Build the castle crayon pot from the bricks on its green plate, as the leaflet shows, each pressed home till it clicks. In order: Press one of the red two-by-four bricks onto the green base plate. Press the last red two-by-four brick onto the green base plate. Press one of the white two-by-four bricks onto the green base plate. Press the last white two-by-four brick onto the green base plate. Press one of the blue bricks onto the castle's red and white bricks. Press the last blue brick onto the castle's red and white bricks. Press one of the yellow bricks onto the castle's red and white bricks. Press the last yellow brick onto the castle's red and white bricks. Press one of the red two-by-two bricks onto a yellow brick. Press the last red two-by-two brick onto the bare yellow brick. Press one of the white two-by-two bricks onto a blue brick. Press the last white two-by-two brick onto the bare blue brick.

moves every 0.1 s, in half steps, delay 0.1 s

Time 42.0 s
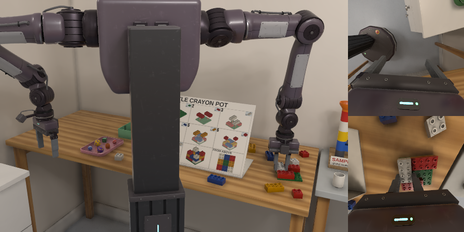C519 R610669564499600500599501483031e610527543 L383643549500600500430500572110e351529498

hold
hold
hold
R499502498500500500510
R499500498
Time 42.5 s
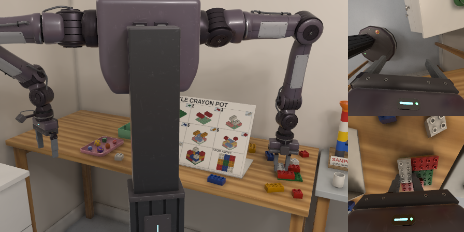C519 R610669564500600500599500483031e610527543 L383643549500600500430500572110e351529498

hold
hold
hold
R499496498
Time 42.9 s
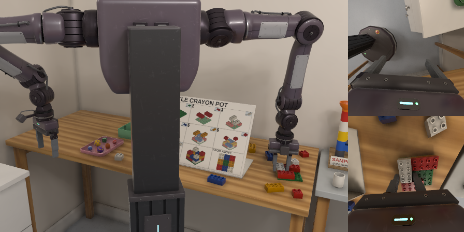C519 R610669564500600500599500483041e610527543 L383643549500600500430500572110e351529498

R499478498
R501464502500500500485
R504474514
R503492528
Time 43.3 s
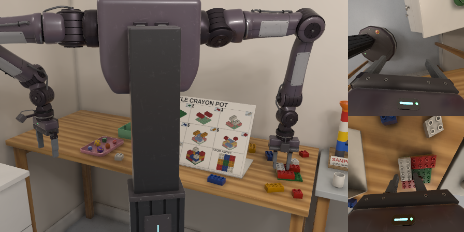C519 R610664565500600500599500483041e610524540 L383643549500600500430500572110e351529498

R503500521
R501500506
hold
R500498496500500500488
